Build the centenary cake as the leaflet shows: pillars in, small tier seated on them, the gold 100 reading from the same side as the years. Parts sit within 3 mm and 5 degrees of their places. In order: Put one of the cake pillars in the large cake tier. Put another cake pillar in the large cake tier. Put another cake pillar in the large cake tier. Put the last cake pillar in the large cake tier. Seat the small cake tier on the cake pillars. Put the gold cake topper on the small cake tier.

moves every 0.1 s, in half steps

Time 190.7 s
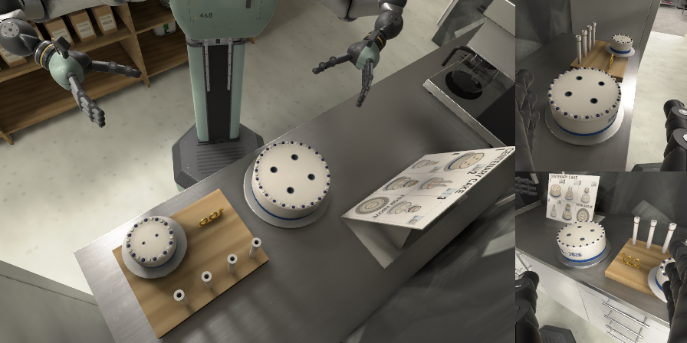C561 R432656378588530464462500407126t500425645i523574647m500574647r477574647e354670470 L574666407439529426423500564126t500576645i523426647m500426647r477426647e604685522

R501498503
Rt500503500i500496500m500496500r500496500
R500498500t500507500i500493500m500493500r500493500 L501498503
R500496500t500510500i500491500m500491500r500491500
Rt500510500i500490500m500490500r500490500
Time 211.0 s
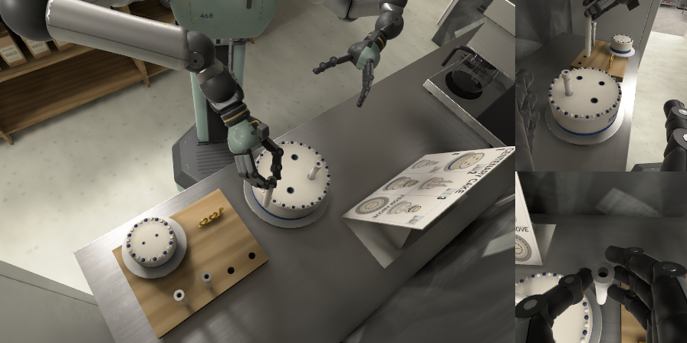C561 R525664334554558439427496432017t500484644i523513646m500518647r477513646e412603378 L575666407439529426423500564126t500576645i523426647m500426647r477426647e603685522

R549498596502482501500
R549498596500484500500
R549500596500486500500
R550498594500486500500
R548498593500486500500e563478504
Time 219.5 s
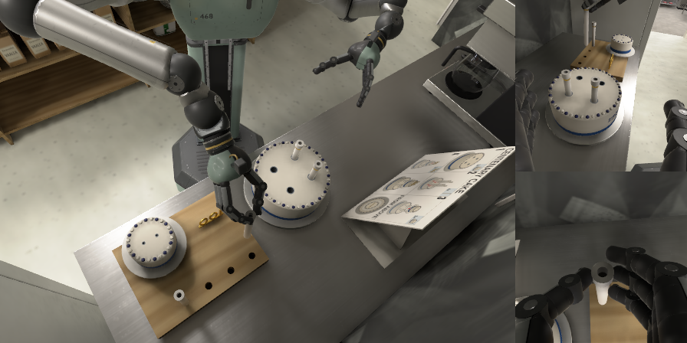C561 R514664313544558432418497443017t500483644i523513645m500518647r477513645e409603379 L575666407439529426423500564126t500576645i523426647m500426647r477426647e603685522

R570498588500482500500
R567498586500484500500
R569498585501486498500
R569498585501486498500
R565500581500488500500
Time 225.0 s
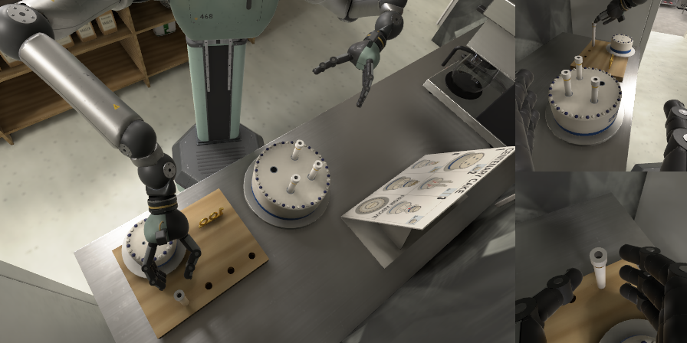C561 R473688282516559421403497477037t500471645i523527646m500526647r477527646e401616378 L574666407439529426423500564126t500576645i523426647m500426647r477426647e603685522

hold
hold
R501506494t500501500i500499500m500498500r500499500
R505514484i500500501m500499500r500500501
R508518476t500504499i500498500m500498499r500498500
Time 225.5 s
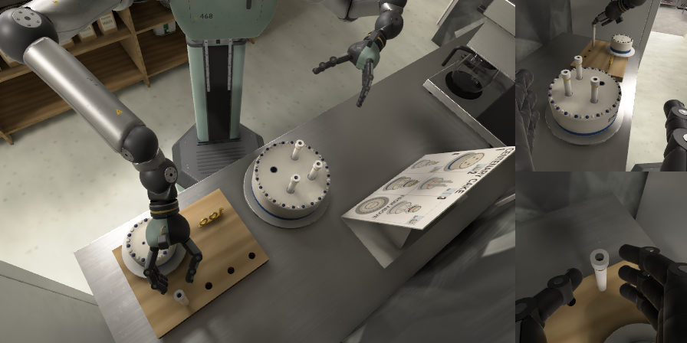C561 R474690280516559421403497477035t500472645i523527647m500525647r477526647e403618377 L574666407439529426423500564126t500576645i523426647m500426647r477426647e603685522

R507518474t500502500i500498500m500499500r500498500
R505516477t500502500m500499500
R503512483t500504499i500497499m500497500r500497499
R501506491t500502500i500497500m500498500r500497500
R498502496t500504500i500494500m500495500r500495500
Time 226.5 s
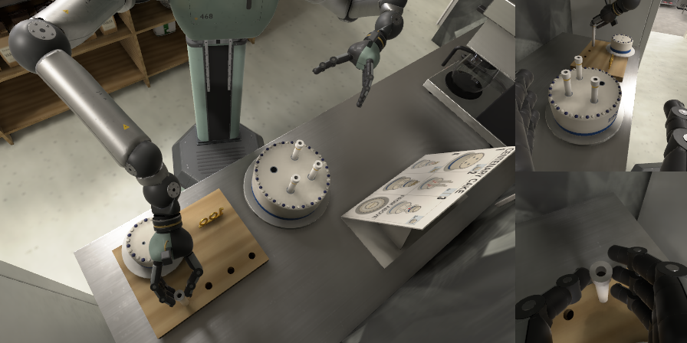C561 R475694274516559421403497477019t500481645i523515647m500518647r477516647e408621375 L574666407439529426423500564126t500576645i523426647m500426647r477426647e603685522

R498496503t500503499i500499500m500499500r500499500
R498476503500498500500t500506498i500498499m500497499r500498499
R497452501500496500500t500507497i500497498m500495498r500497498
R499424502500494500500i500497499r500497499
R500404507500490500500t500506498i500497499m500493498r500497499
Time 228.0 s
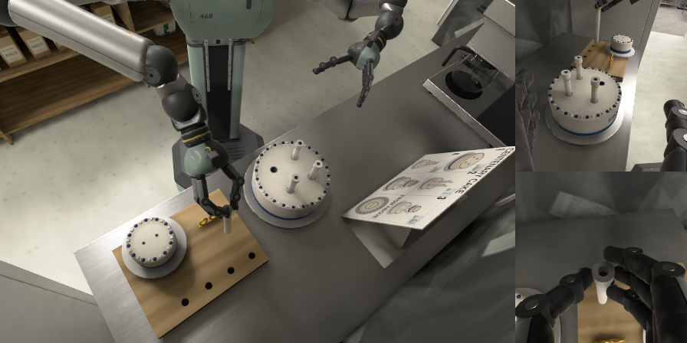C561 R501664316542558431416496446017t500484644i523511645m500519647r477511645e399601384 L574666407439529426423500564126t500576645i523426647m500426647r477426647e603685522

R557498594503482499500i500499500m500491497r500499500
R557498594500482500500e525482497
R557498594500484500500e533478497
R557498594500484500500t500504499m500492498e540478497
R555498593500486500500t500503499i500501500m500493498r500501500
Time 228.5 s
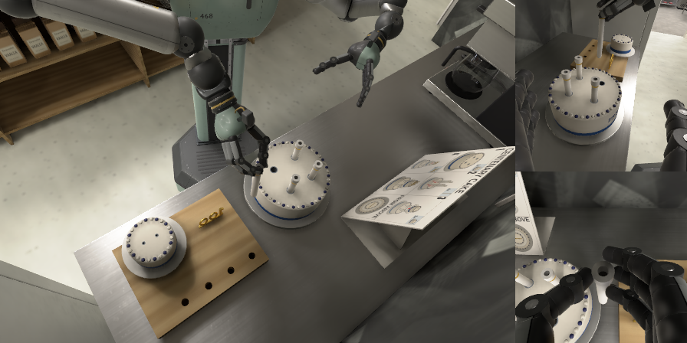C561 R517664341552559438425496434017t500484645i523510645m500519647r477511645e407596383 L575666407439529426423500564126t500576645i523426647m500426647r477426647e603685522

R555498593500486500500
R553500592500488500500m500494498
R548500582500490500500t500503499m500493498
R536504563
R521508541
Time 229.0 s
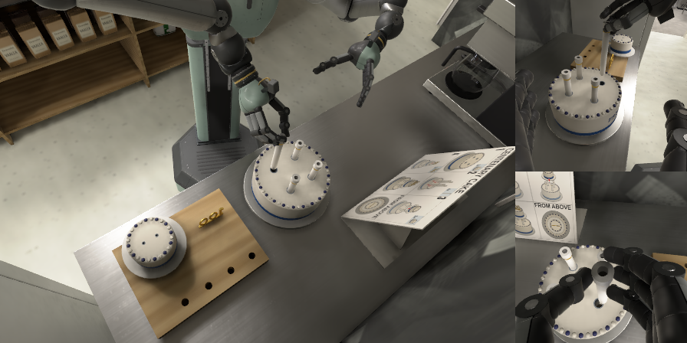C561 R530665362557559442431496428017t500484645i523511645m500519647r477512645e423590382 L575666407439529426423500564126t500576645i523426647m500426647r477426647e603685522

R506506520t500504499
R500502507
hold
hold
R499512502e507502497
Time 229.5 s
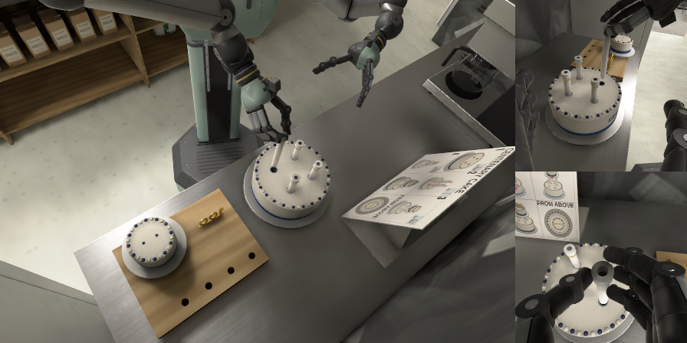C561 R531666364557559442431496428017t500483645i523511645m500518647r477512645e426590382 L574666407439529426423500564126t500576645i523426647m500426647r477426647e603685522

R502526501
R502534501499500502500
R499534502t500503499
R496540502
R496546502
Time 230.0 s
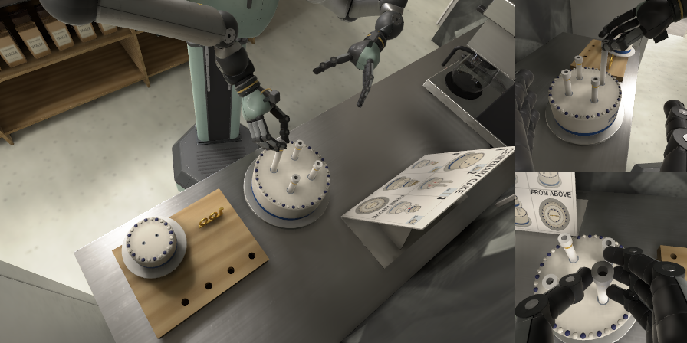C561 R532676364556559442431495428017t500483645i523511645m500518647r477512645e430595379 L575666407439529426423500564126t500576645i523426647m500426647r477426647e603685522

R496558502
R496564502t500502499m500495498
R496558502t500501500m500498500
R498542503t500499500m500501500e506528490
R498522503i500501500r500501500
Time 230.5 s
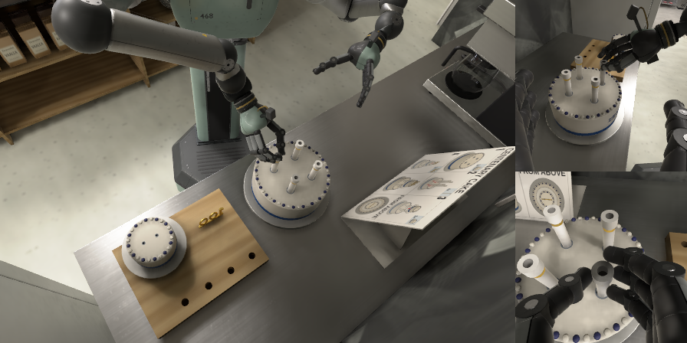C561 R532691364557559442431496428019t500482645i523511645m500520647r477512645e433605375 L575666407439529426423500564126t500576645i523426647m500426647r477426647e603685522

R498508503t500499500i500502500m500501500r500502500
Rt500499500m500501500
Rt500497500i500504500m500503500r500504500
Rt500495500i500507501m500505500r500507501
Ri500507501m500503500r500507501
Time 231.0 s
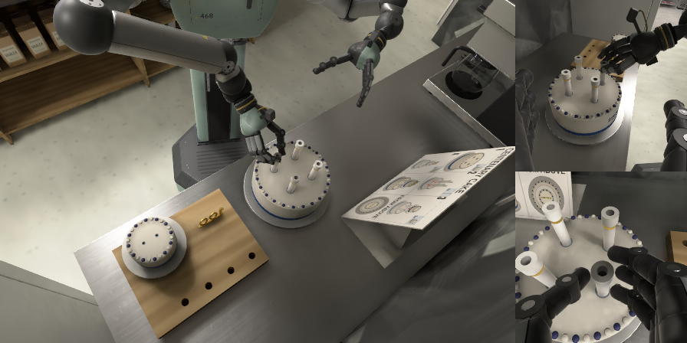C561 R532692364557559442431495428026t500479645i523517646m500523647r477517646e433606375 L575666407439529426423500564126t500576645i523426647m500426647r477426647e603685522

Ri500506501m500501500
R496496502i500503501m500498500
R491482506t500496500i500505501m500502500r500505501
R486466510t500493500i500508501m500506500r500508501
R475452510500502500500t500490500i500510500m500509500r500511501
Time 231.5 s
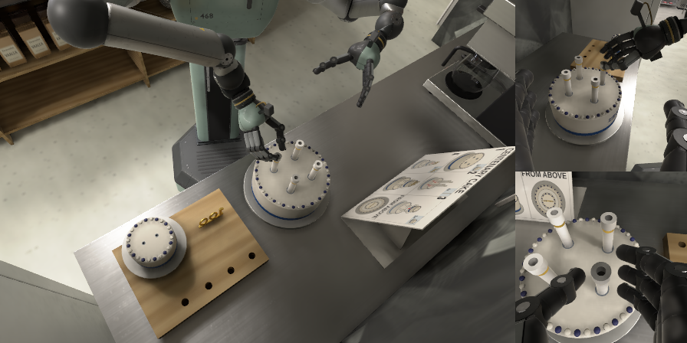C561 R530687365557559442431496428035t500473645i523525647m500527647r477525647e432603376 L575666407439529426423500564126t500576645i523426647m500426647r477426647e603685522

R461450506500504500500t500489500i500512500m500511500r500512500
R444466491501504498500t500488500i500512500m500511500r500512500
R433490475501504498500t500488500i500512500m500512500r500512500
R428506465501504498500t500487500i500512500m500512500r500512500e409518510
R429510463502504501500t500487499i500512499m500512499r500512499e410526512
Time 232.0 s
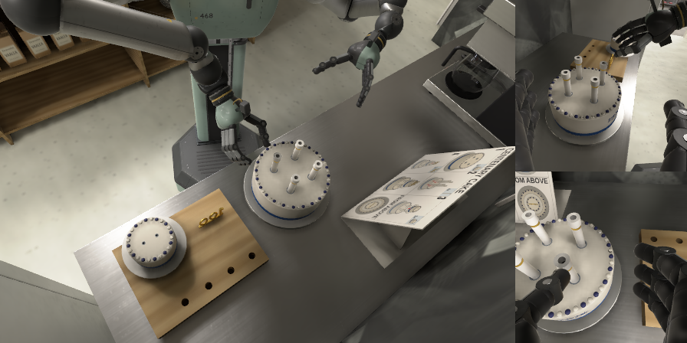C561 R514682359555559440428497431069t500457645i523543647m500543647r477543647e414601379 L574666407439529426423500564126t500576645i523426647m500426647r477426647e603685522

R431508464500504500500t500487499i500512499m500512499r500512499e407530517
R434508466501504498500t500487500i500512500m500512500r500512500
R432510465501504498500t500487500i500512500m500512500r500512500
R432510465500504500500t500490500i500511500m500511500r500511500
R431510464500506500500t500489500i500511500m500511500r500511500
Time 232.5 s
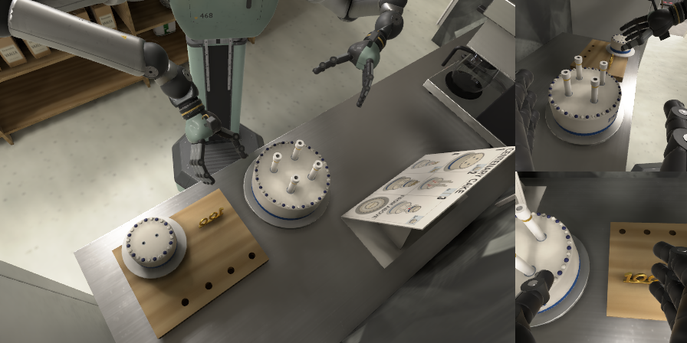C561 R495685349552559439425497434103t500440645i523561647m500561647r477561647e389610386 L574666407439529426423500564126t500576645i523426647m500426647r477426647e603685522

R432510465501506498500t500489500i500510500m500511500r500511500
R432510465501506498500t500488500i500509500m500509500r500508500e436524543
R432508465i500506500r500505500
R433508463500504500500
R432510465501506498500r500501500
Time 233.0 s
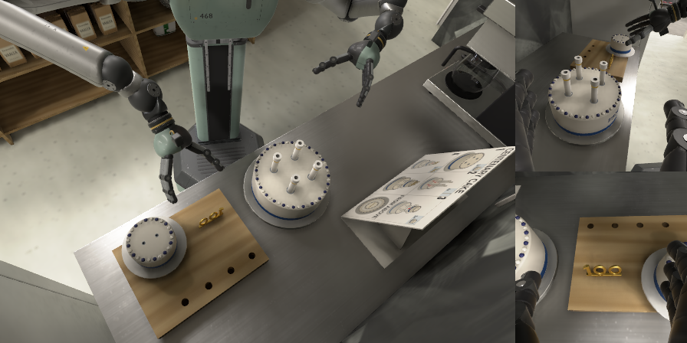C561 R477688338550559437422498437126t500427645i523572647m500572647r477572647e371617398 L574666407439529426423500564126t500576645i523426647m500426647r477426647e603685522

R432510465501506498500
R432510465500504500500
R433510463500504500500
R433510463500504500500
R433508463500504500500
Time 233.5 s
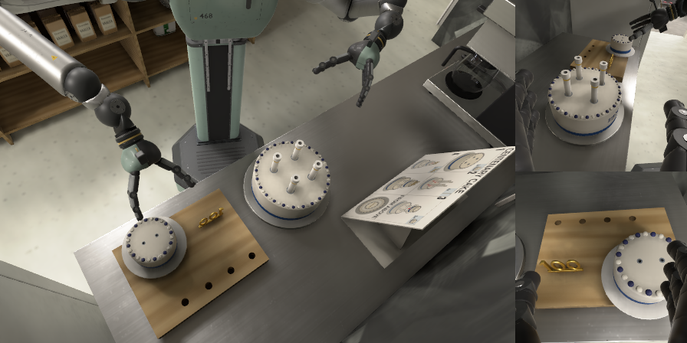C561 R459691328547560435420499440126t500426645i523572647m500572647r477572647e361624409 L574666407439529426423500564126t500576645i523426647m500426647r477426647e603685522

R432510465502504501500
R434514466502504501500
R439518469
R455524477500502500500e495502508
R475526487e503486495
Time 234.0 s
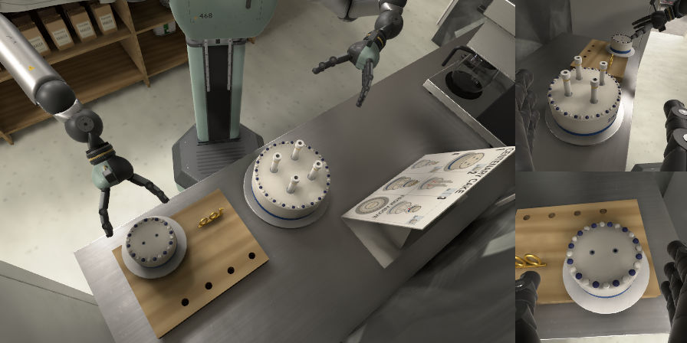C561 R443697319546561435418500442126t500426645i523572647m500572647r477572647e357627415 L574665407439529426423500564126t500576645i523426647m500426647r477426647e603685522

R490516496e508480491
hold
R501498503
hold
hold
hold
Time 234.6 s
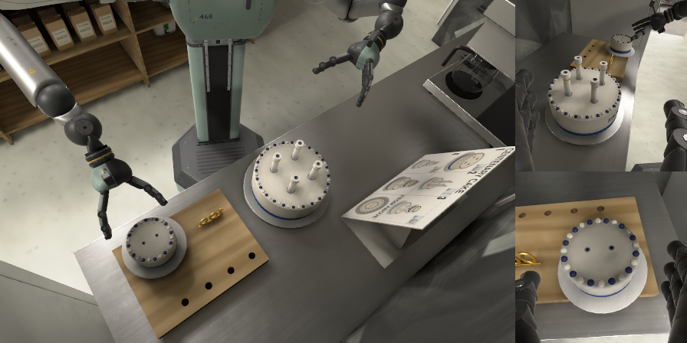C561 R443698319546560435418499442126t500426645i523572647m500572647r477572647e358625414 L574665407439529426423500564126t500576645i523426647m500426647r477426647e604686521

hold
R502500501
hold
R501498503
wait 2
R505514496499500497500
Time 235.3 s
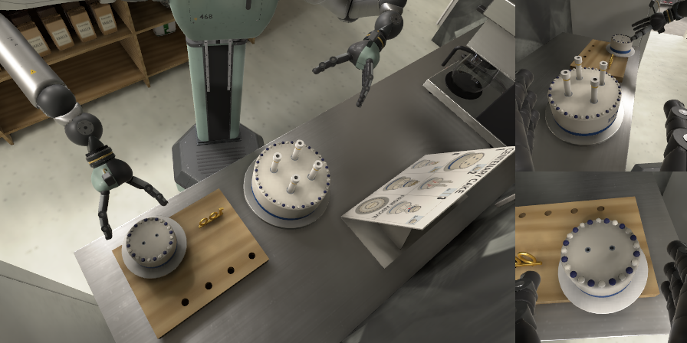C561 R443698319546560435418500442126t500426645i523572647m500572647r477572647e358625413 L574665407439529426423500564126t500576645i523426647m500426647r477426647e604686522

R510530487
R513540482
R514542481
R514542481e531500458
R514536481t500501500i500499500m500499500r500498500e529506461
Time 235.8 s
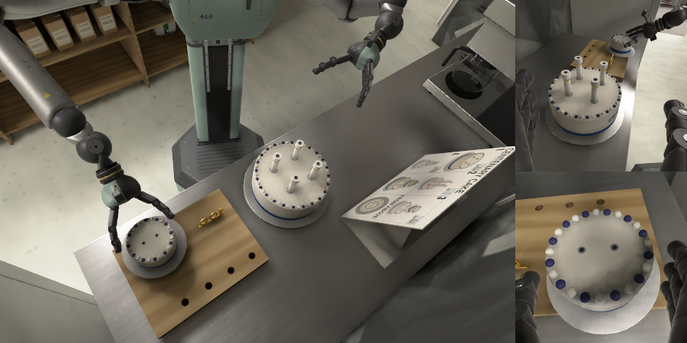C561 R447710313546560435418500442126t500426645i523572647m500572647r477572647e364626404 L574665407439529426423500564126t500576645i523426647m500426647r477426647e604686522

R512530484t500505500i500495500m500495500r500495500e523514470
R510526487t500508500i500492500m500492500r500492500e514518481
Rt500510500i500490500m500490500r500490500e510514487
R501500498t500509500i500491500m500491500r500496500
R499498502t500497500i500501500m500502500r500496500
Rt500502501i500498500m500499500r500499500
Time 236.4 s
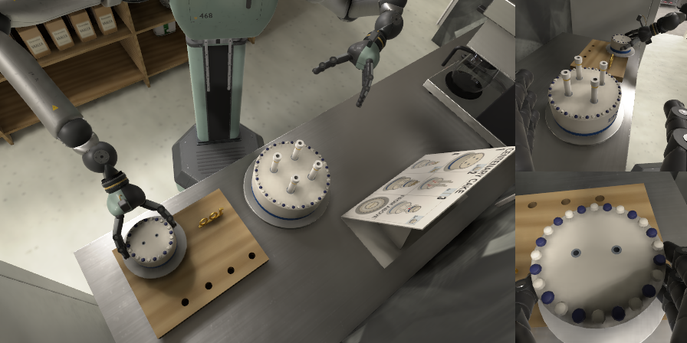C561 R449714311546560435418500442113t500432645i523565646m500563647r477561647e367629400 L574666407439529426423500564126t500576645i523426647m500426647r477426647e603685522

Rt500512504i500493502m500494502r500494501
Rt500522504i500488503m500488502r500490502
Rt500524504i500487503m500488502r500489502
Rt500524502i500485502m500487501r500489501
R502496501t500524502
R502482501m500487501
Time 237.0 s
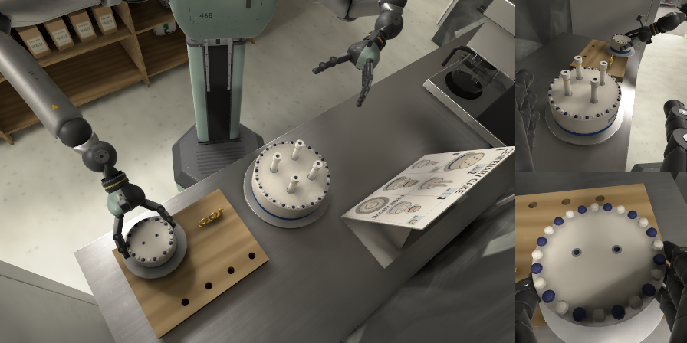C561 R449714311546560435418501442110t500434646i523564647m500562647r477558647e367629400 L574666407439529426423500564126t500576645i523426647m500426647r477426647e603685522

R507460504e490496513
R525434516e489490514
R544416527e495480508
R557412533e507466497
R563414535e512464491
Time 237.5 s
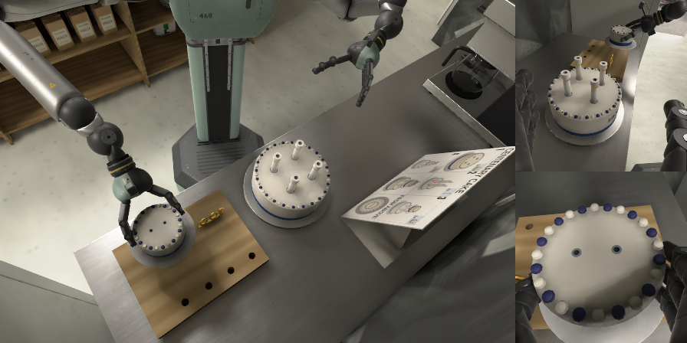C561 R457697316546560435418500442110t500434646i523563647m500562647r477558647e366624402 L574665407439529426423500564126t500576645i523426647m500426647r477426647e603685522

R565414536e521458485
R564416537e524454484
R571422542e536450476
R577432546e548448469
R584446547e561448463
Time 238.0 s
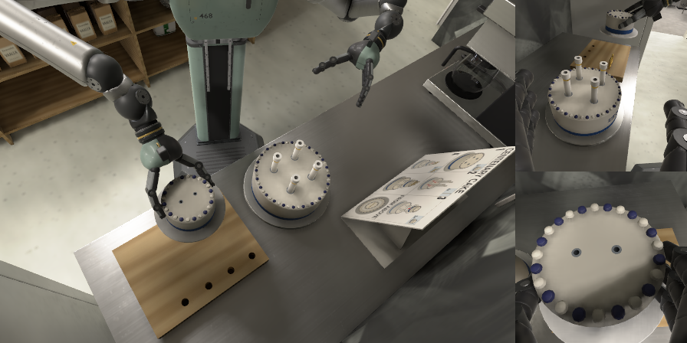C561 R477677326546560434418500443110t500434646i523563647m500562647r477558647e374611397 L574665407439529426423500564126t500576645i523426647m500426647r477426647e603685522

R589462550e573450458
R592478553e587452455
R594488556e598454455
R594494556e608460459
R593496555e615464466
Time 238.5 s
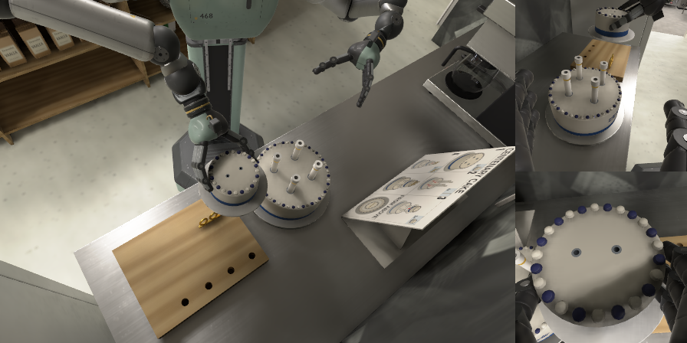C561 R502671340546560434418500442110t500434646i523563647m500562647r477558647e399598385 L574666407439529426423500564126t500576645i523426647m500426647r477426647e603685522

R593496555e622466474
R593496555e625470484
R593498555e628474495
R593498555e626480503
R588498555e617486509
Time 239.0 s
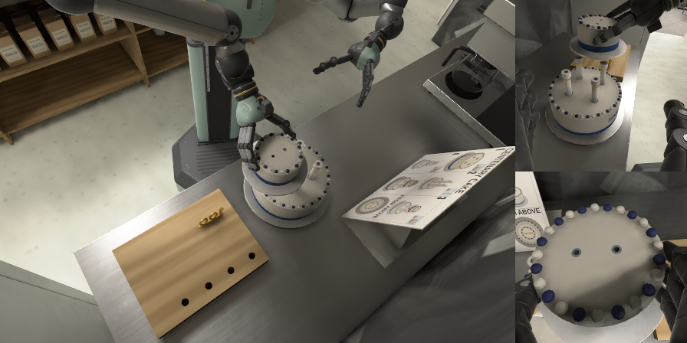C561 R529672355546560435418500443110t500434646i523563647m500562647r477558647e434591382 L575666407439529426423500564126t500576645i523426647m500426647r477426647e603685522

R582498551e606492514
R559502537e579500514
R535506524e549506509
R513504513e521504504
R501500506499498497500e506502501
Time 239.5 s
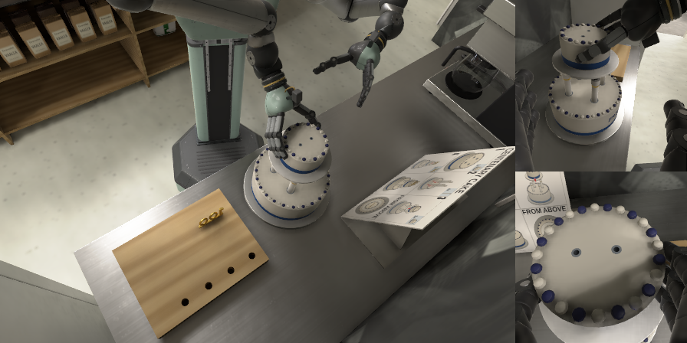C561 R544673364546560435418500443110t500434646i523563647m500562647r477558647e453590385 L575666407439529426423500564126t500576645i523426647m500426647r477426647e604685522

R496496502
R496496502
R498498503
R498508503
R496516502
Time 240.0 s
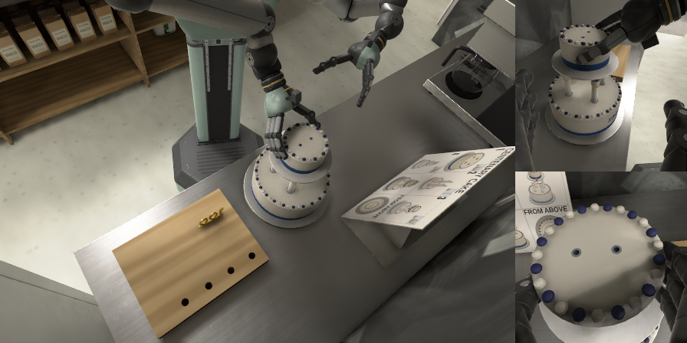C561 R544674364547559435419501442110t500434646i523563647m500562647r477558647e453591385 L575666407439529426423500564126t500576645i523426647m500426647r477426647e603685522

R494518501
R494518501
R496516502
R498514503
R498508503m500486502
